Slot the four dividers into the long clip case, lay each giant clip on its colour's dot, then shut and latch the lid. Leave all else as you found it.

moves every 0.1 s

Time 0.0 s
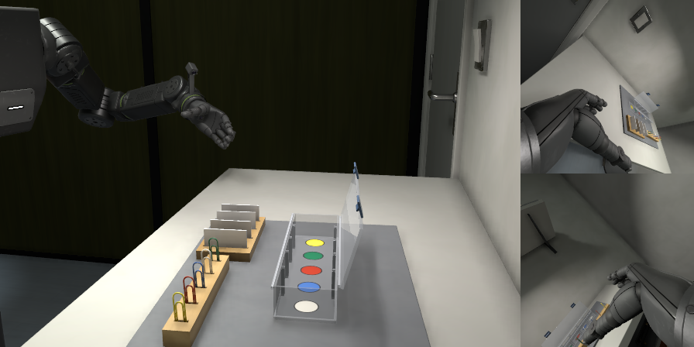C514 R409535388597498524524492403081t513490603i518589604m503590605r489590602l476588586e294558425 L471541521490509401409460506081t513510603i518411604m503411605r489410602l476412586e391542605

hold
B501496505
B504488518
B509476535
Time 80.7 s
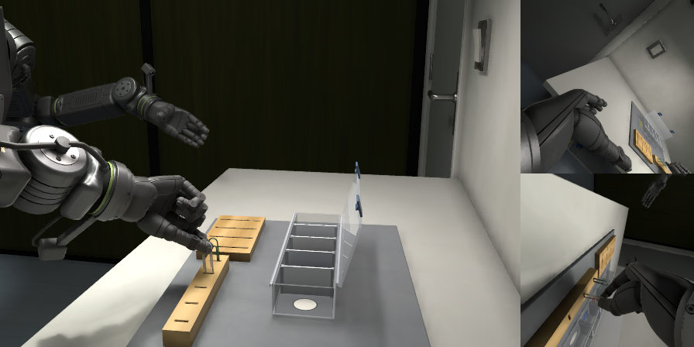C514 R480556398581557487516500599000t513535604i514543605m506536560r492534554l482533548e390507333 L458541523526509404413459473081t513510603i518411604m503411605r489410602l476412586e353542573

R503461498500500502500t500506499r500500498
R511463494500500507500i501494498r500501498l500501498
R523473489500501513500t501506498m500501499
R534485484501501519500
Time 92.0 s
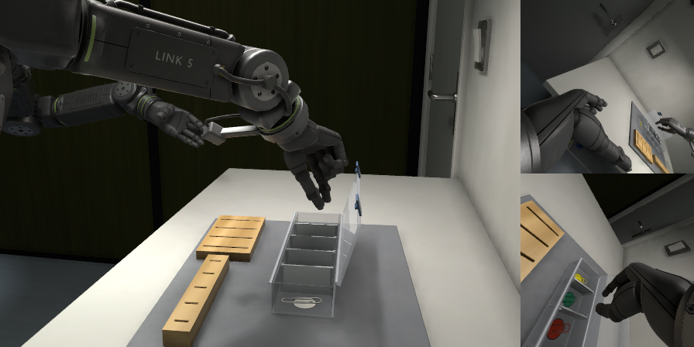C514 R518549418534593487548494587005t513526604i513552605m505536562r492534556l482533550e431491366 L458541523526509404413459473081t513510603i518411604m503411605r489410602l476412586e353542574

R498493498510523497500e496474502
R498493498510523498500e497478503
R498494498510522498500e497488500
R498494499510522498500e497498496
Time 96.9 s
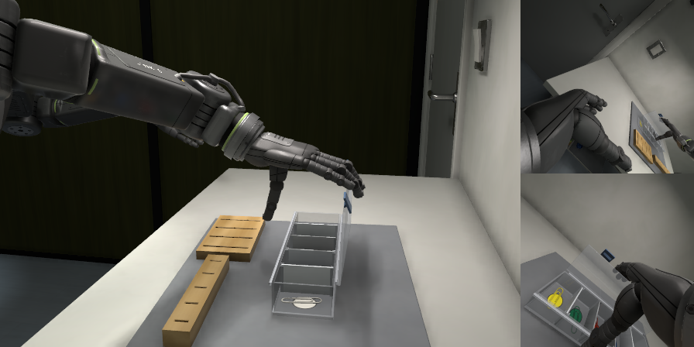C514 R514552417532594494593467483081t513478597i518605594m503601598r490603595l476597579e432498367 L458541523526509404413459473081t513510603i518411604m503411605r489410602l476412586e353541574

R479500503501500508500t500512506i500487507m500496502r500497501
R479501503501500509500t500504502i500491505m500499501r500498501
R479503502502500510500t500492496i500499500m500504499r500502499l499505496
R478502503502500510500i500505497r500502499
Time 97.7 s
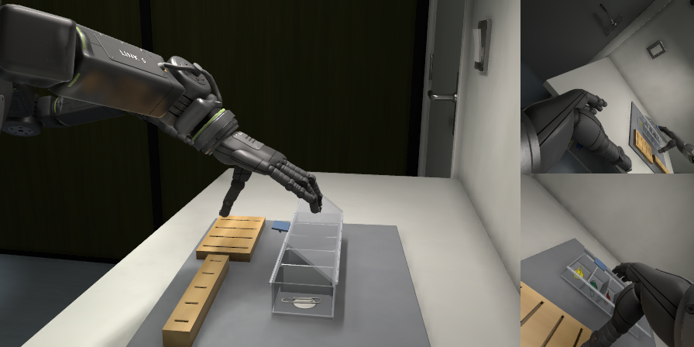C514 R500555419511599497598488482081t513477596i518604595m503604597r490603594l476600576e430495364 L458541523526509404413459473081t513510603i518411604m503411605r489410602l476412586e353542574

R487517502502500512500m500498500
R491517501502500510500e503503504
R495513500502500507500
R498506500501500504500m501499500
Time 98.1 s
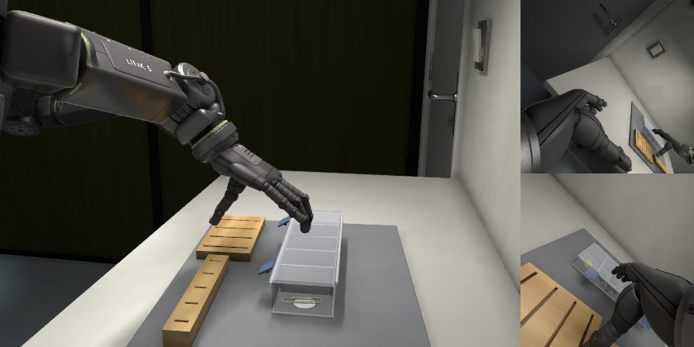C514 R497560420502600500598498481081t513476595i518603596m503603596r490603594l476600576e430496364 L458541523526509404413459473081t513510603i518411604m503411605r489410602l476412586e353541574

R502495501m501499501
R509487503499499502500
R526486510497497501500m501498502
R540489517495496501500m500500501
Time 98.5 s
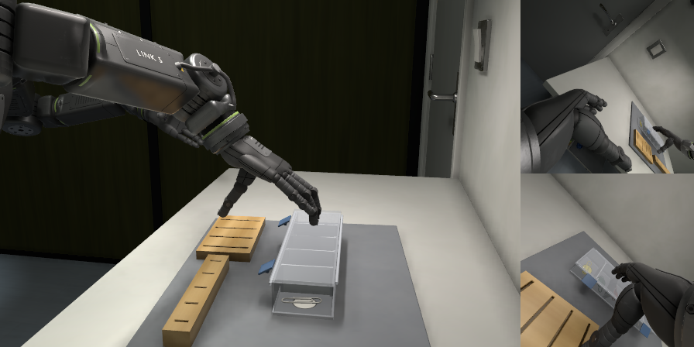C514 R502557422500600498599500483081t513476596i518603596m504602598r490603594l476600576e432495367 L458541523526509404413459473081t513510603i518411604m503411605r489410602l476412586e353541574

R544499520495496500500
R540508518496497500500m499501500e519510542
R527516512497498500500e513510532
R514519505
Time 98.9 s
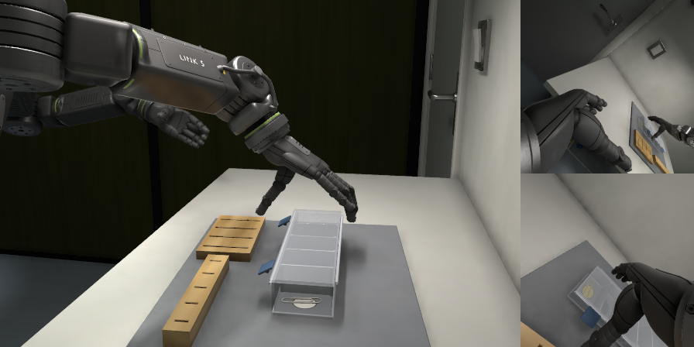C514 R513559427498600493599501486081t513476596i518603596m503603598r490603594l476600576e438497380 L458541523526509404413459473081t513510603i518411604m503411605r489410602l476412586e353541574

R504515501
R500509499
hold
hold
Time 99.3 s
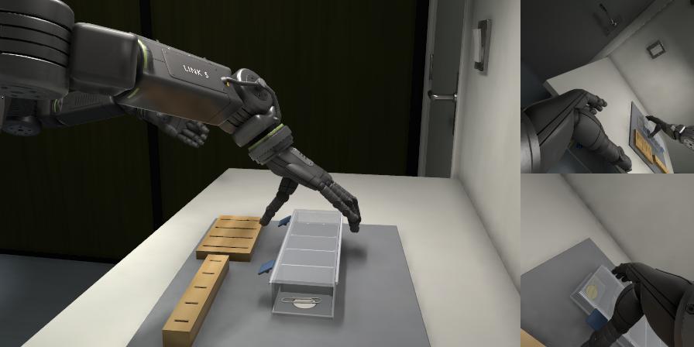C514 R514563427499600493599500487081t513476596i518603596m503603598r490603594l476600576e439499382 L458541523526509404413459473081t513510603i518411604m503411605r489410602l476412586e353541574

hold
hold
Rt504500502i501494504m500491505r500493505l498494506
Rt505508506r500491505l499493507
Rt500517508i500494504m500491505r500491505l500493506
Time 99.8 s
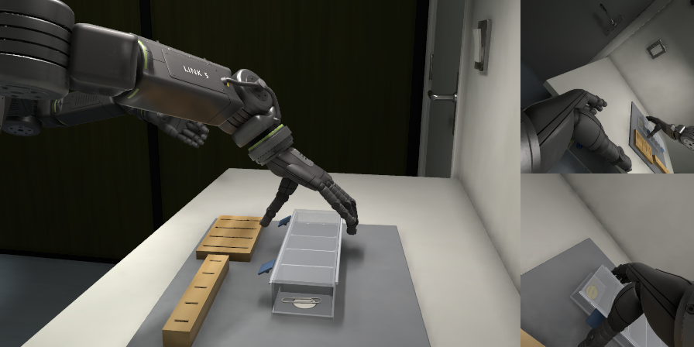C514 R514563427499600493599500487081t516478598i518598599m503596602r490597598l474595581e439499382 L458541523526509404413459473081t513510603i518411604m503411605r489410602l476412586e353541574

Rt496521506i500494503m500491503r500491504l502493505
Rt495527505i499494503m500493502
Rt496531503i500494503r500496502
Rt498522502i499494503
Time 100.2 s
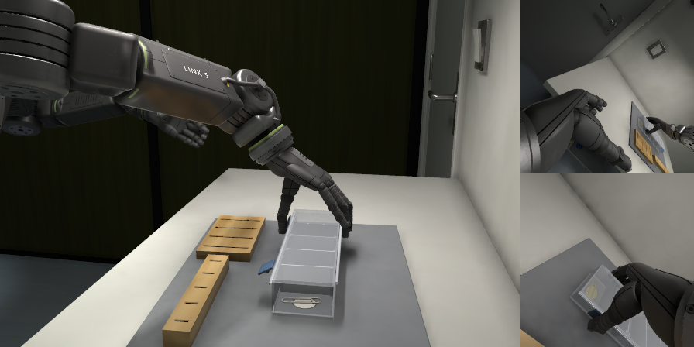C514 R514563427499600493599500487073t512505606i518594602m503588605r490589602l476588585e439499382 L458541523526509404413459473081t513510603i518411604m503411605r489410602l476412586e353541574

Rt499523500m500499501
Rt499525499i500492503m501498501
R500500499t498528498m501496502
Rt499530497i500491504m501494502r500498500
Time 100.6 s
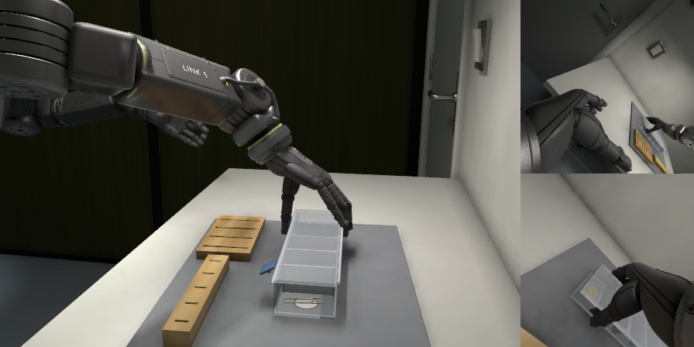C514 R514563427499600493599500487072t511509607i518596601m503591605r490590602l476588586e439499382 L458541523526509404413459473081t513510603i518411604m503411605r489410602l476412586e353541574

Rt499530496i500490504m501491501r500495501
Rm501489501r500493501
hold
Rt501515499i500495502m500498500r500499500
Rt500501500i500501500m500501500r500501500
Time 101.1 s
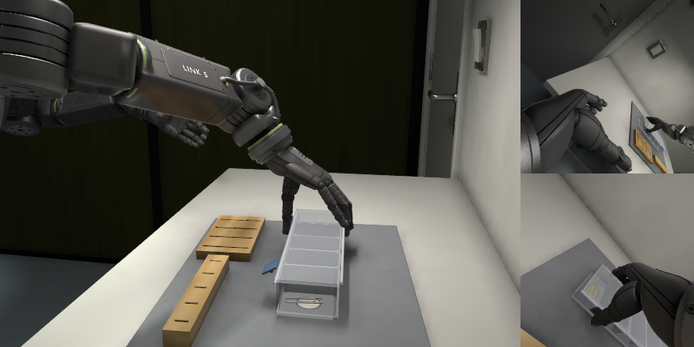C514 R514563427499600493599500487072t510509607i518597601m503591605r489590601l476588586e439499382 L458541523526509404413459473081t513510603i518411604m503411605r489410602l476412586e353541574

R500500499t500499500i500502499m500501500r500501500l500501499
R500499499t499499500i500502499m500501499r500502500l500502499
R501498499t500499500i500502499m500502499r500502499l500503498
R502495499t500499500i500502498m500503498r500503499
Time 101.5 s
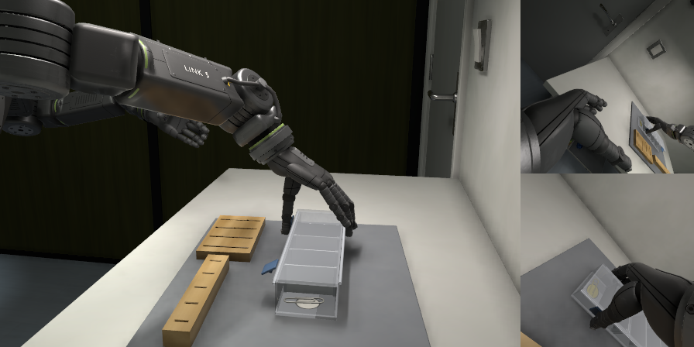C514 R515563427499600493599500487079t510506607i518601599m503593604r489593601l477590584e439499382 L458541523526509404413459473081t513510603i518411604m503411605r489410602l476412586e353541574

R502489498t501483495i500505495m500508495r500507496l500506495
R501480497t506470488i500506494m500510493r500510494l499510492
R497477486t503474490i500504496m500507495r500507495
R493479468t501486493i500499499r500504497
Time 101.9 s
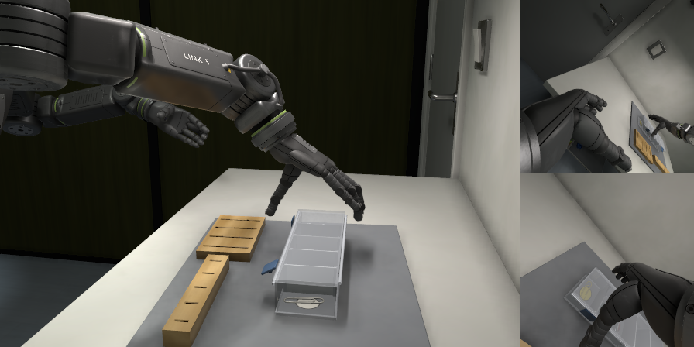C514 R515557425499600493599500487081t514479597i518605595m503603598r489602595l476599577e438497381 L458541523526509404413459473081t513510603i518411604m503411605r489410602l476412586e353541574

R489485449l500502498
R487492435e475493451
R485496429500499500500t499500499e472496450
R485498428t500500499e470497453
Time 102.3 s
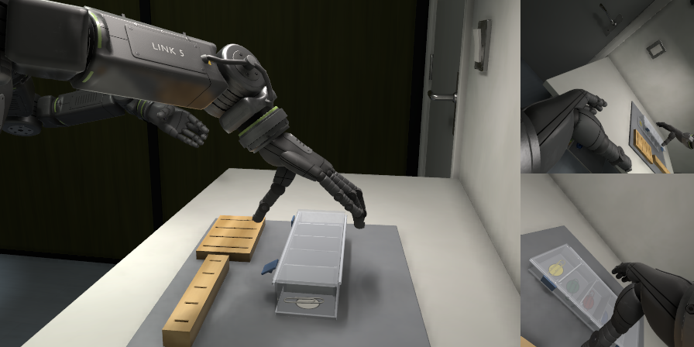C514 R511555405499600493599500487081t512477596i518603596m503603598r489603594l476599577e431495367 L458541523526509404413459473081t513510603i518411604m503411605r489410602l476412586e353541574

R486504436e471500460
R489511449
R492519466
R495524481t501499500
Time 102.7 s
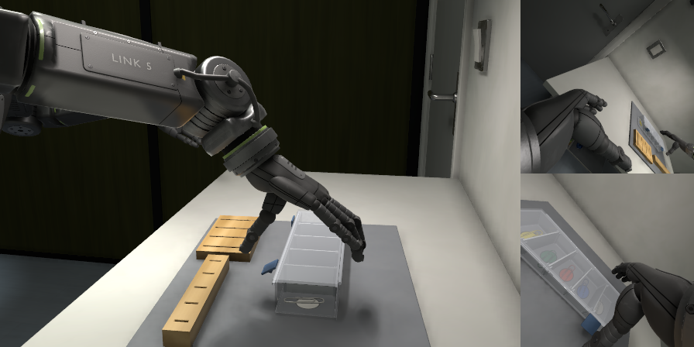C514 R508558389499600493599500488081t511477596i518603596m503603598r489603594l476599577e423496356 L458541523526509404413459473081t513510603i518411604m503411605r489410602l476412586e353542574

R498521492500500500500
R499513498
hold
R499501500
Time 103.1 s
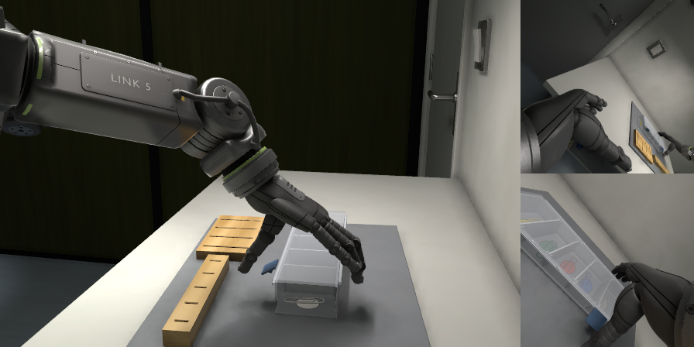C514 R508563388499600493599500488081t513477596i518603596m503603598r489603594l476599577e423498355 L458541523526509404413459473081t513510603i518411604m503411605r489410602l476412586e353542574

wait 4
R499500500
hold
hold
Rt504500501i500494504m500492505r500492505l498494506
Rt504508506r500490506l499492507
Rt502516508i500494504m500491505r500490505l500492506
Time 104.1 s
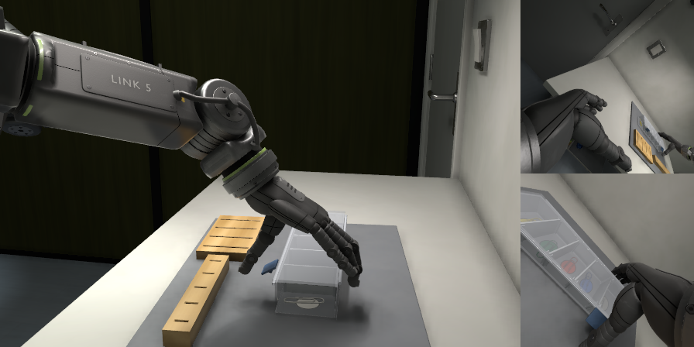C514 R508563388499600493599500488081t516478598i518599599m503597601r489597598l475594582e423499355 L458541523526509404413459473081t513510603i518411604m503411605r489410602l476412586e353542574

Rt497520507i500494504m500490504r500491504l501494504
Rt496528505i500494503l501497502
Rt496531503i500494503
Ri500494503
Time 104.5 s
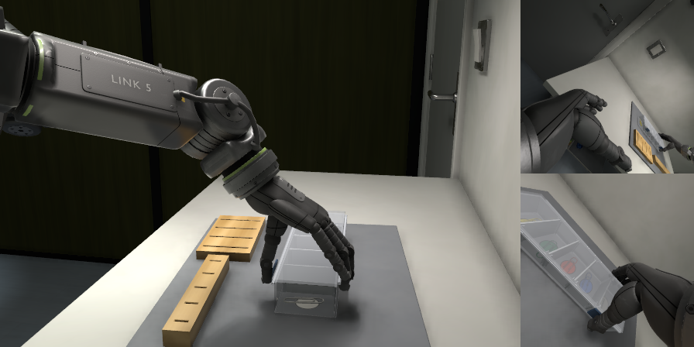C514 R508563388499600493599500488072t512506606i518594602m503588605r489588602l476588585e423498355 L458541523526509404413459473081t513510603i518411604m503411605r489410602l476412586e353542574

Rt498523499i500494503m500498500
Rt498526498m500497500
Rt498529498m500495501
Rt499531497m500493501r501497500
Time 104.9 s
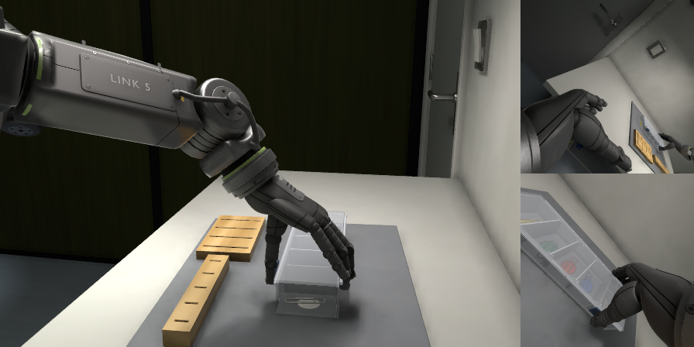C514 R508563389499600493599500487072t510508607i518597601m503590605r489590602l476588586e423498355 L458541523526509404413459473081t513510603i518411604m503411605r489410602l476412586e353542574

Rt500532496m500491501r501496500
Ri500489505m500487501r501493501
hold
R499500500t501516500i500494503m500498501r500499501
Rt499500500i499500500m500501500r500501500
R500499500t500499500i500501499r500501500l500501499
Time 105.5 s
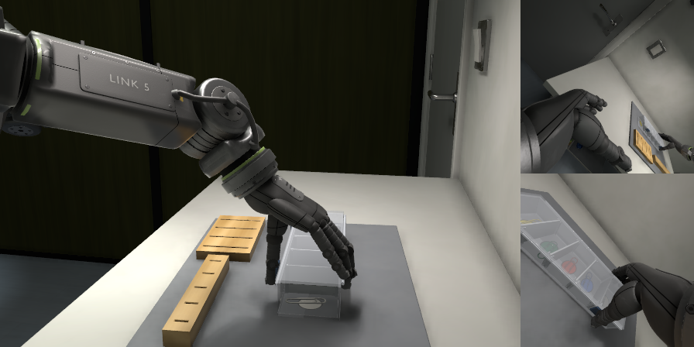C514 R508563389500600493599500488075t509508607i518599600m503592605r489591601l476588586e423498355 L458541523526509404413459473081t513510603i518411604m503411605r489410602l476412586e353542574

Ri500501499m500501499r500501500l500502499
R501498499t501500500i500502499m500502498r500502499
R502496499t501500500i500503498m500503498r500503499
R502489499t501485495i500507494m500508495r500507496l500507495
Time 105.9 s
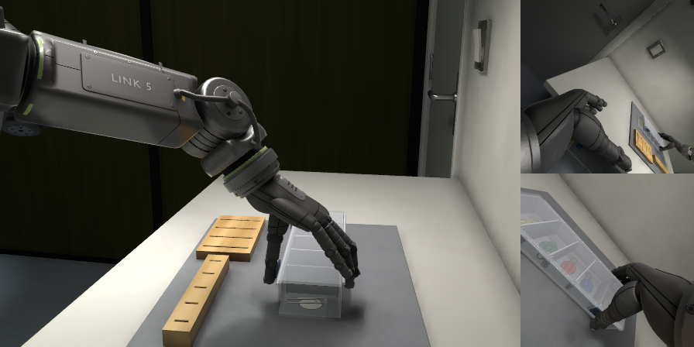C514 R508563388499600493599500488080t510505607i518601599m503594603r489593601l476590585e423498355 L458541523526509404413459473081t513510603i518411604m503411605r489410602l476412586e353542574

R501480500t506471489i500508493m500511493r500510494l500510491
R498468500500500499500t503474490i500505496m500507495r500507495
R495458501500500498500t501486493i500501498r500504497l500504497e492481494
R485453502500501493500i500500499l499503498e485479487
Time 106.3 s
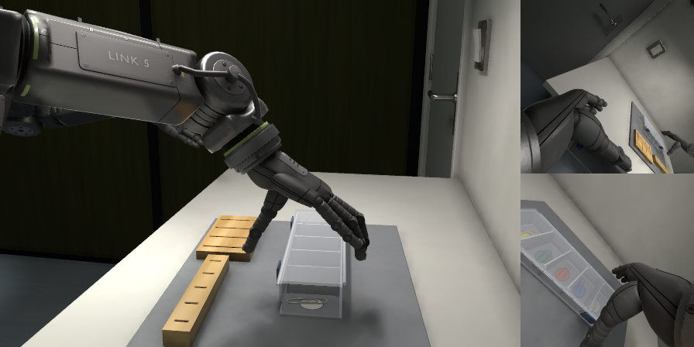C514 R508554388500600493599499488081t513477598i518604597m503603597r489602595l477598578e422495354 L458541523526509404413459473081t513510603i518411604m503411605r489410602l476412586e353542574

R473452504500502487500t500499498i500501498
R461456506500502482500t499499499i500502498
R454461508500502479500t500499499l500501499
R452465508501502478500
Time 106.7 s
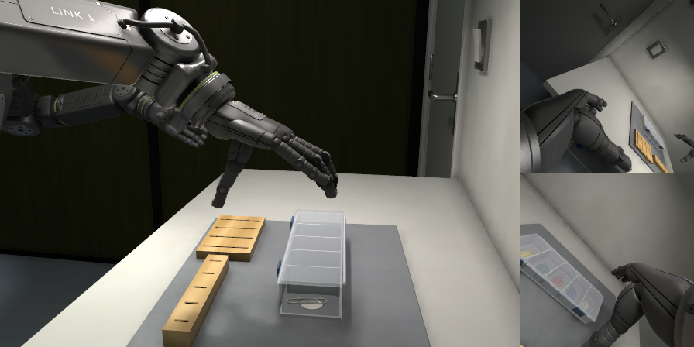C514 R499540390517598492597482486081t512476596i517602598m503603597r489603594l476599577e413490346 L458541523526509404413459473081t513510603i518411604m503411605r489410602l476412586e353541574

R453470508501502478500i500502497
R460474507501502481500i500502497
R469481506501502485500i500503497
R480488504500501491500i501503497
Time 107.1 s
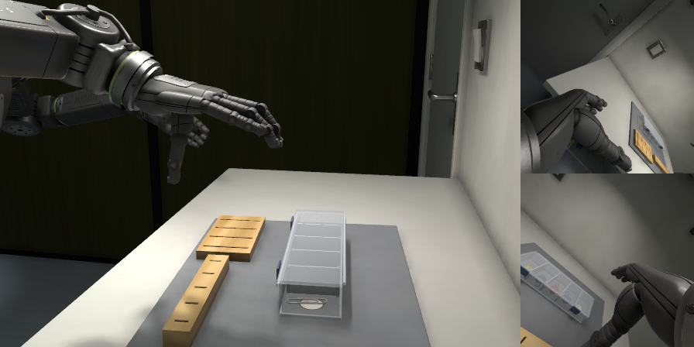C514 R487531392536593492591463484081t513476595i517602598m503603597r489603594l476599577e403492339 L458541523526509404413459473081t513510603i518411604m503411605r489410602l476412586e353541574

R489494502i501503497
R495497501500500498500i500503497e498496500
Ri500503497e499496500
Ri500503497
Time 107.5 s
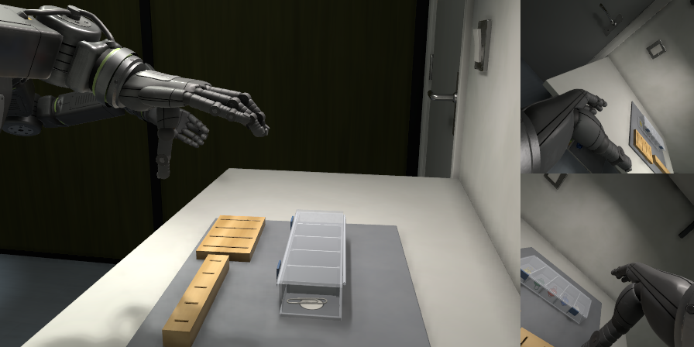C514 R484529393542590492589457483081t513476595i517602598m503603597r489603594l476599577e401491339 L458541523526509404413459473081t513510603i518411604m503411605r489410602l476412586e353541574

Ri500503497
Ri500503497
Ri500503497
Ri500503497
Ri500502497
Ri501502497
hold
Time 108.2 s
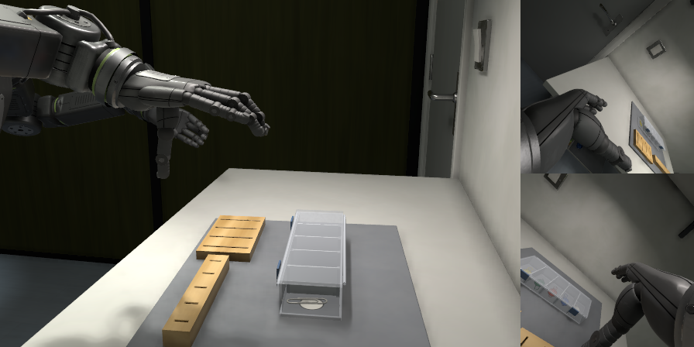C514 R484529393542590492589457483081t513476595i518603597m503603597r489603594l476599577e401491339 L458541523526509404413459473081t513510603i518411604m503411605r489410602l476412586e353541574

hold
Ri500499500
hold
hold
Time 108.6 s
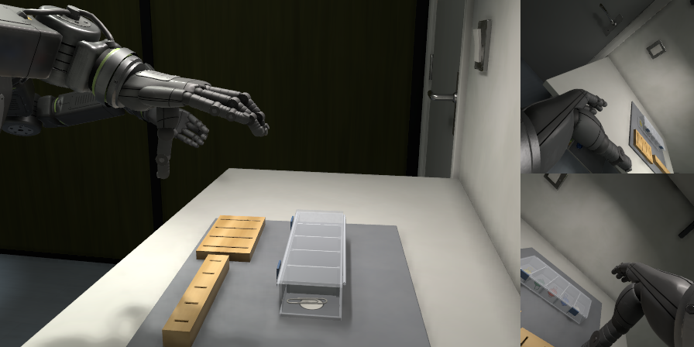C514 R484529393542590492589457483081t513476595i518602596m503603597r489603594l476599577e401491339 L458541523526509404413459473081t513510603i518411604m503411605r489410602l476412586e353541574

hold
hold
hold
hold
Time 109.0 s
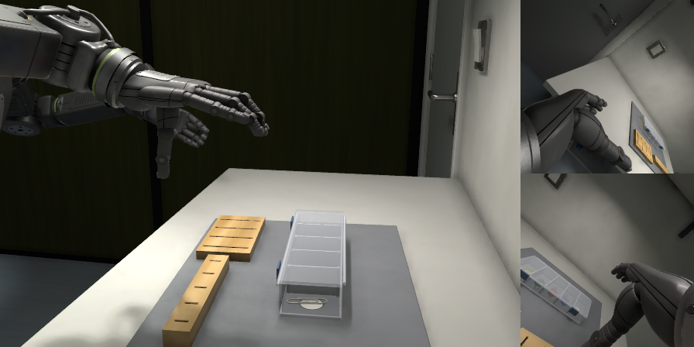C514 R484529393542590492589457483081t513476595i518602596m503603597r489603594l476599577e401491339 L458541523526509404413459473081t513510603i518411604m503411605r489410602l476412586e353541574

done
